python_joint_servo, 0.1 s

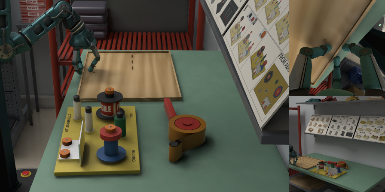R joints -61 -12 129 -24 -85 -146, 246 211 23, 0 0 -100, -93 -38 1, 32, tips 0 -24 152, 21 12 153, -21 12 153. Torso joints 673. Base. Camera 1012 -1202 688, -31 84 -44, 94 35 1
arm.servo_j([-1.065, -0.214, 2.256, -0.413, -1.478, -2.546])
arm.gripper.move(0.032)
arm.move_thumb(0.000, -0.024, 0.152)
arm.move_index(0.021, 0.012, 0.153)
arm.move_middle(-0.021, 0.012, 0.153)
torso.move(0.673)
base.move(0.000, 0.000, 0.000)

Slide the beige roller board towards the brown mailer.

arm.servo_j([-0.969, -0.138, 2.186, -0.365, -1.445, -2.628])
arm.gripper.move(0.029)
arm.move_thumb(0.000, -0.023, 0.152)
arm.move_index(0.020, 0.011, 0.152)
arm.move_middle(-0.020, 0.011, 0.152)
